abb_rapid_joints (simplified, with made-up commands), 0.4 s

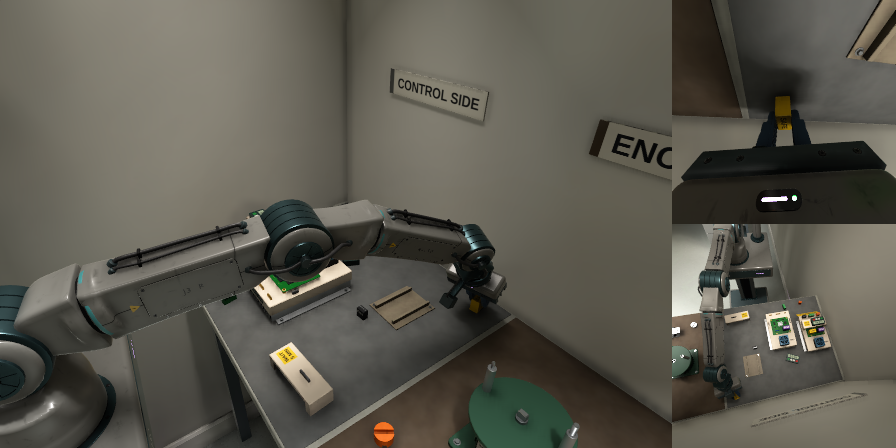R joints 8 77 2 38 15 41 -34, 867 -68 29, 45 13 -88, -28 96 0, 19. Torso joints 590. Camera 246 -512 670, 42 74 -53, 86 -50 -2
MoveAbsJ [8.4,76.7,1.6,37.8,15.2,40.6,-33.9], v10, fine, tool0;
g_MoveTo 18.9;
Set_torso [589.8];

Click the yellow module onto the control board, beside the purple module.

MoveAbsJ [1.9,68.0,-7.7,50.3,17.8,35.0,-17.4], v150, fine, tool0;
g_MoveTo 0.0;
